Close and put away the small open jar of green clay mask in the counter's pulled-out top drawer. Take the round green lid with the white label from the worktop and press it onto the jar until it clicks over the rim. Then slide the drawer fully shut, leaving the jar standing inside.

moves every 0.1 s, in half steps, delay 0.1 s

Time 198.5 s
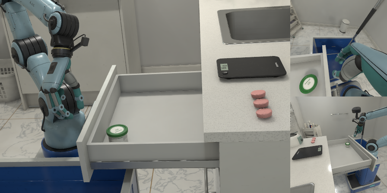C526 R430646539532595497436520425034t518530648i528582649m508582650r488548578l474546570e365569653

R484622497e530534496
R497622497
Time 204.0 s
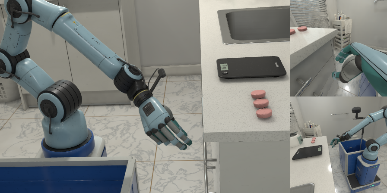C526 R513671528559580493502489401045t518525648i528587649m507587649r488548579l475546571e392575603

R468448505507500544500t500499500i500501500m500501500
R474458505507498538500t500496500i500504500m500504500
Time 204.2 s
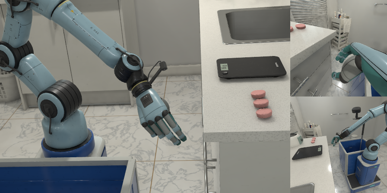C526 R509667528549587494503491400048t517523648i528588649m507589649r488548579l475546571e393565602

R482470504505498528500t500494500i500506500m500506500
R490484501504498518500t500490500i500509500m500509500
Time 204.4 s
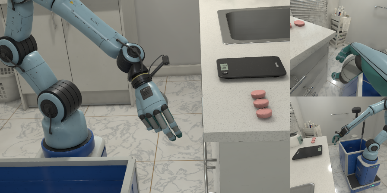C526 R506663529539592495504493400051t517522648i528590649m507590649r488548579l475546571e395558601

R496492501t501489500i500511500m500511500
Rt501490500i500509500m500509500
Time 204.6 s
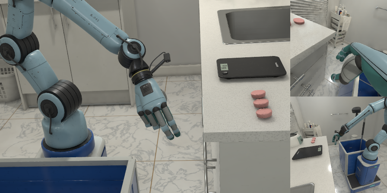C526 R505662529535594496505494400063t517516648i528596649m507596649r488548579l475546571e396555601

hold
Rt500497500
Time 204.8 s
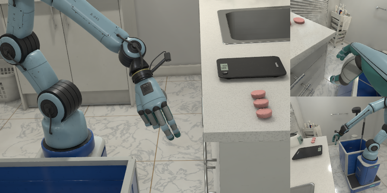C526 R505662529534594496505494400075t518509648i528602649m507602649r488548579l475546571e396554601

hold
hold
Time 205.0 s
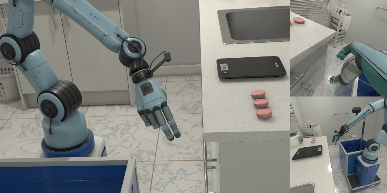C526 R505662529534594496505494400078t518508648i528603649m507603649r488548579l475546571e396554600

hold
hold
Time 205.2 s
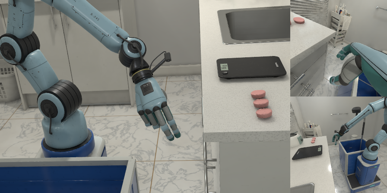C526 R505662529534594497505494400078t518508648i528603649m507603649r488548579l475546571e396554600

hold
hold
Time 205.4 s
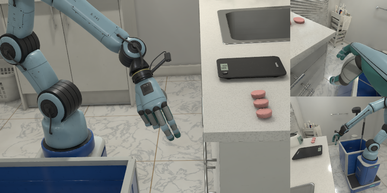C526 R505662529534594497505494400078t518508648i528603649m507603649r488548579l475546571e396554600

hold
hold
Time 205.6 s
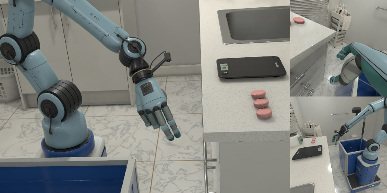C526 R505662529534594497505494400078t518508648i528603649m507603649r488548579l475546571e396554600

done
